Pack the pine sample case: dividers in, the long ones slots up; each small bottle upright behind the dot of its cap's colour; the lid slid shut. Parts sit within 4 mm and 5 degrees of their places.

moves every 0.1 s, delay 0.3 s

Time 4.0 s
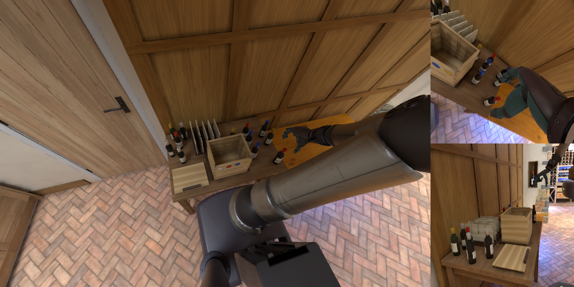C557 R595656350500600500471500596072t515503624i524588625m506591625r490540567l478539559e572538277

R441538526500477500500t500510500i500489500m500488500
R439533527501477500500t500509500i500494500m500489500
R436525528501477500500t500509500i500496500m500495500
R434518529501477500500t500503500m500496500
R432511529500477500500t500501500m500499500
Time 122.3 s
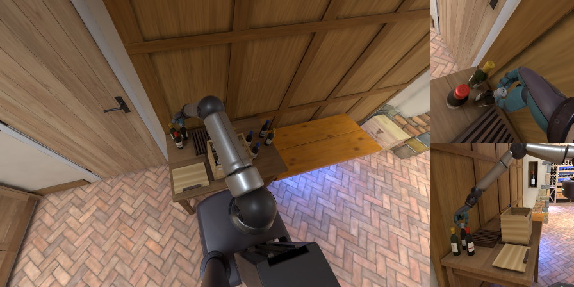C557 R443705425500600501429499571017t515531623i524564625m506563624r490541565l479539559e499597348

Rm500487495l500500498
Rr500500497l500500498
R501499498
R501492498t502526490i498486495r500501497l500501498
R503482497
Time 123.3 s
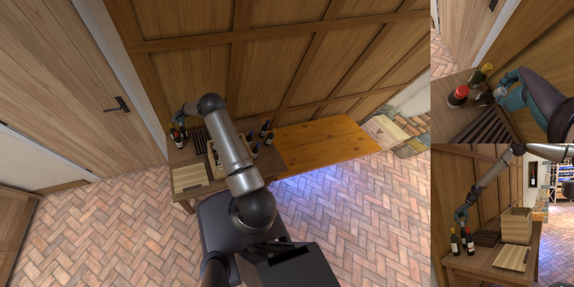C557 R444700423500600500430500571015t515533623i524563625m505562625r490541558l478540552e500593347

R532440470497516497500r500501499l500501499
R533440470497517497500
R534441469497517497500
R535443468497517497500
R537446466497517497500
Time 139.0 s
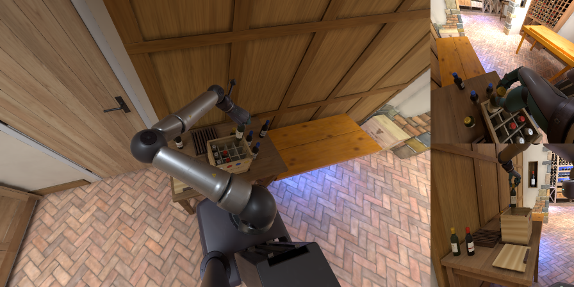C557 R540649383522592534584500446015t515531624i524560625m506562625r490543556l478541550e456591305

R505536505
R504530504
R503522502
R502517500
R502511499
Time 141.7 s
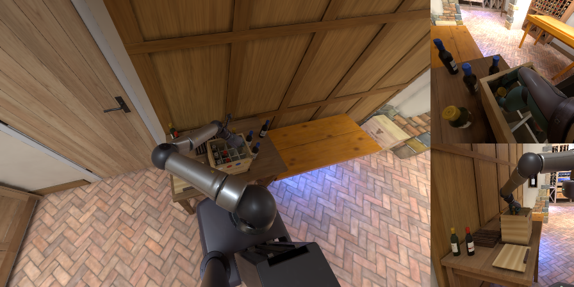C557 R541703385522591535584500446015t516531624i524559625m506562625r490543556l478541550e457622314

Rt500498500i500502500m500502500
Rt500497500i500503500m500504500
R500501500t500497500
Ri500502500
Rt500496500i500502500
Rt500495500i500503500m500499500
R500499499t500489500i500510500m500505500r500499502l500499501
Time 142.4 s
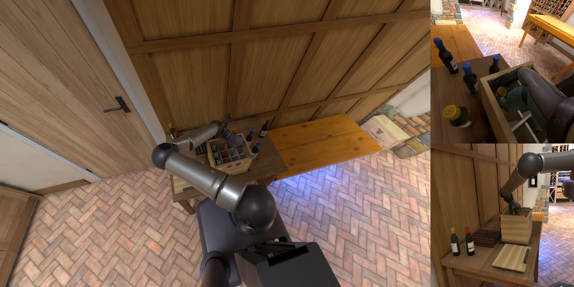C557 R541704385522591535584500446019t515530623i525562625m506566625r490543556l478541550e457622314

R499490497t500481501i501519500m500511500r500498504l500499503
R498478494t501479501i500522500r500497505l501498506
R498465491t503478501i499522500r500499506
R501456491499501501500t504482501i498518500l501500502
R519457494495503503500t504486501i499513500r500501503l500500502
R539464497490505506500t503497501i501503501r500499503l500500503
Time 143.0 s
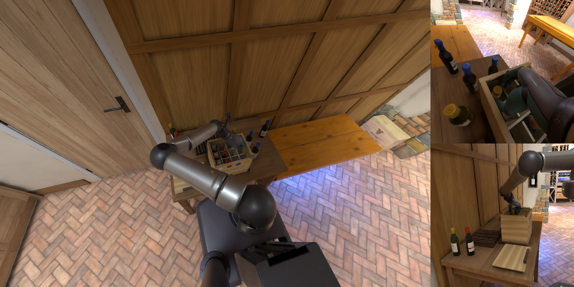C557 R540700384522591535584500446041t513519623i524574624m506576625r490541560l478540555e457621313

R558478499486506510500t502515499i501492500m500495499r500499502l501500502e539471554
R566493500483507512500t501533495i500482499m500489497r500500498l501500499
R568508500482508514500t499503500i501496501m500501501r500500501l500500501
R565520500482508514500t499494501i501499501
R555528500485507513500t499488502i501503501l500500502
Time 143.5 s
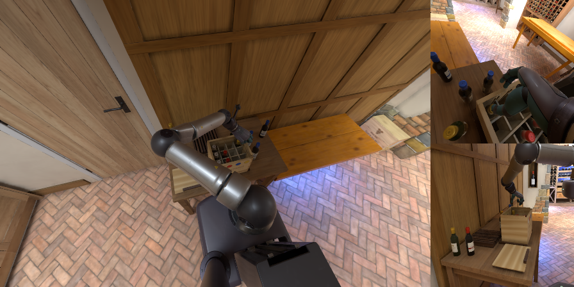C557 R551687382517596524582500442047t516515624i523581625m506574624r490540565l479539558e461608320

R541530499488505510500
R525522499
hold
hold
hold
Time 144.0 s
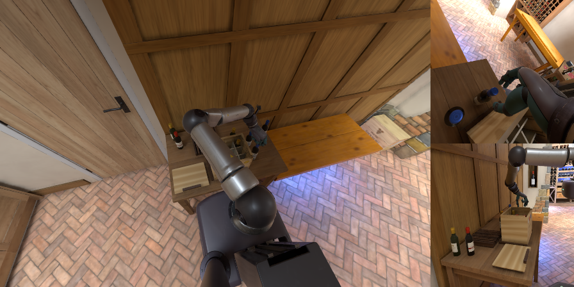C557 R571696381501600502576500435046t515516624i524578626m506577626r490540566l479539559e484607342

hold
hold
R500509500t500512500i500488500m500488500
R500518500500501500500t500513500
R500523500t500512500i500487500m500487500
R501520500t500511500
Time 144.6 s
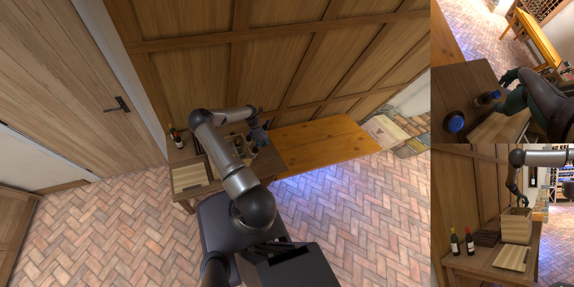C557 R573698381500600500575500434045t515517624i524577626m506577626r490540566l479539560e489609345

R501513499t500503500i500493500m500499500
Rt500502499i499496499m500497499
Rt502513495i498491497m500490496r500500498l500500498
Rt503525490i497487495m500485494r500500497
Rt504529487i498486494m499485493l501500497
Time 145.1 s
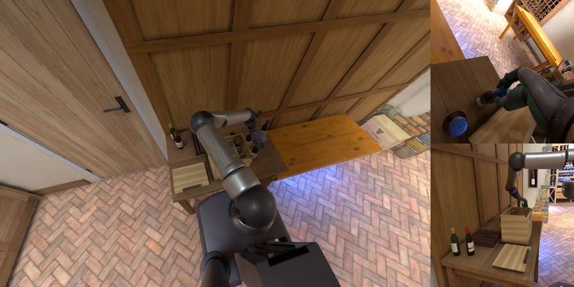C557 R573705381500600500575500434018t515530625i524563626m506564626r490540566l479539560e490613346

Rt503530487i498485494m499485493r500500497
Rt503529488r500500497l501501498
Rr500500497l501501498
R500499499r500500497l500500498
R500492499r500500497l500500498
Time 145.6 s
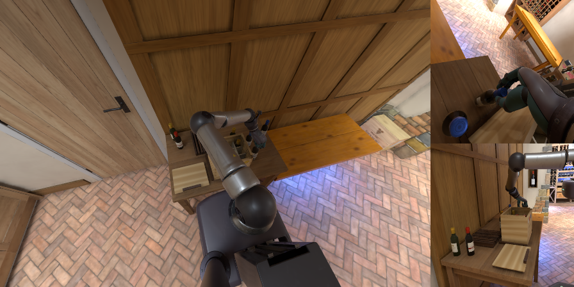C557 R573705381500600500575500434015t515532624i524561625m505562625r490540562l479539556e490614346

R500482499e495493497
R498465499500499500500r500501498l500501498
R495450499500497499500
R490438499500493498500
R487432499499488497500r499501499l500501499
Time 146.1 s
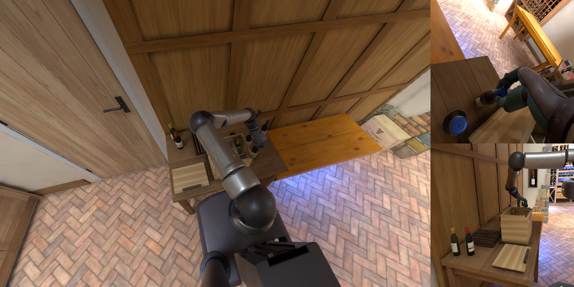C557 R573703381500600500575500434015t515532624i525561625m506562625r490540559l479540553e490613346

R485430498499485497500
R485430498498483497500e473463470
R485431498499483496500r500501499l500500499
R484431498499483496500
R484431498499483496500
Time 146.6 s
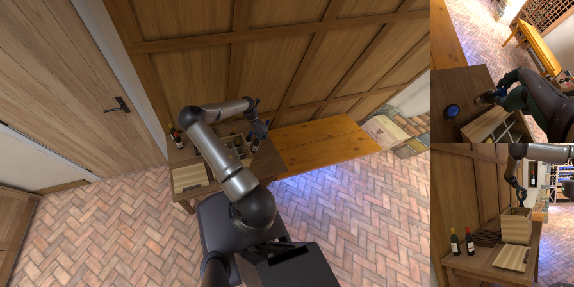C557 R569679381503600499583497444015t515532624i525561625m506562625r490541557l478542552e482600339

R483432497499482496500
R477437497499482496500
R469445497500483496500
R457462497500483496500
R447481496500483496500e470498452
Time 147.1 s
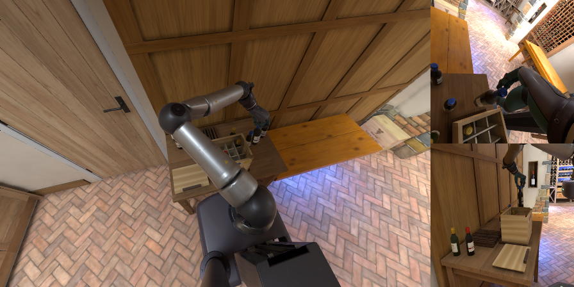C557 R562652381508600499593492465015t515532624i525561625m506562625r490542556l478542551e473585326

R440500496500483496500e468508452
R438511496501483496500e469514453
R442517496501486496500e474515458
R448518496501489497500
R461514497500493498500
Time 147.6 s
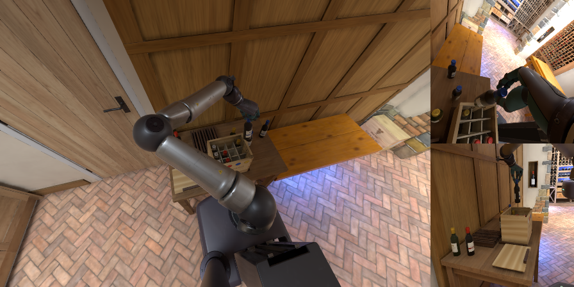C557 R544641380514599502598487488015t515532624i525561625m506562625r490542556l478542551e463579308

R473509498
R485505499500498500500
R493502499
hold
hold
